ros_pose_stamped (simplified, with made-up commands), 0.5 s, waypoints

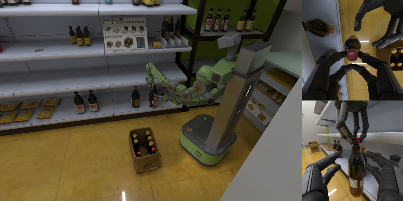R 573 232 493, 91 41 0, 41 -91 0, 63, tips 18 -40 147, 18 40 147, -18 40 147, -18 -41 147. L 643 262 541, 0 0 -100, -87 49 0, 21, tips 18 17 146, 18 -19 147, -18 -3 146, -18 6 146. Base. Camera -497 1189 1489, 61 -51 -60, -62 -78 3
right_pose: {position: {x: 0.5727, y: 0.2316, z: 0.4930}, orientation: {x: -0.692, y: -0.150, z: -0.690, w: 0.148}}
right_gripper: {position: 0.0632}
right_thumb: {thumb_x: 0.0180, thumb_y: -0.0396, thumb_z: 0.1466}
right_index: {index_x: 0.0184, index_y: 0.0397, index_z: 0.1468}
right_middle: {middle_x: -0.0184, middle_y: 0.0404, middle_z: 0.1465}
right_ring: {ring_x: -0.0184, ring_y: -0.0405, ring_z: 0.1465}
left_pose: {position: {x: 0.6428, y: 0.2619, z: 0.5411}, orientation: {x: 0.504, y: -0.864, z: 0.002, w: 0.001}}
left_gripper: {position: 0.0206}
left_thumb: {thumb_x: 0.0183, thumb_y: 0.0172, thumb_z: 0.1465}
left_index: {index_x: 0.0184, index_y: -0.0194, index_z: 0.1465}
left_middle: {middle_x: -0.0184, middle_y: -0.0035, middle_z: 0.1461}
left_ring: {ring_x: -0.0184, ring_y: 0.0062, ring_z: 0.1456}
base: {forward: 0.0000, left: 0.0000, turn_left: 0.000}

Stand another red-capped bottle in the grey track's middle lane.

right_pose: {position: {x: 0.5716, y: 0.2308, z: 0.4930}, orientation: {x: -0.692, y: -0.150, z: -0.691, w: 0.149}}
right_gripper: {position: 0.0631}
right_thumb: {thumb_x: 0.0180, thumb_y: -0.0400, thumb_z: 0.1461}
right_index: {index_x: 0.0184, index_y: 0.0395, index_z: 0.1464}
right_middle: {middle_x: -0.0184, middle_y: 0.0405, middle_z: 0.1465}
right_ring: {ring_x: -0.0184, ring_y: -0.0411, ring_z: 0.1465}
left_pose: {position: {x: 0.6427, y: 0.2622, z: 0.5442}, orientation: {x: 0.022, y: -1.000, z: 0.002, w: 0.001}}
left_gripper: {position: 0.0059}
left_thumb: {thumb_x: 0.0183, thumb_y: -0.0048, thumb_z: 0.1364}
left_index: {index_x: 0.0184, index_y: 0.0127, index_z: 0.1306}
left_middle: {middle_x: -0.0184, middle_y: 0.0268, middle_z: 0.1257}
left_ring: {ring_x: -0.0184, ring_y: -0.0228, ring_z: 0.1271}
base: {forward: 0.0001, left: 0.0004, turn_left: 0.000}
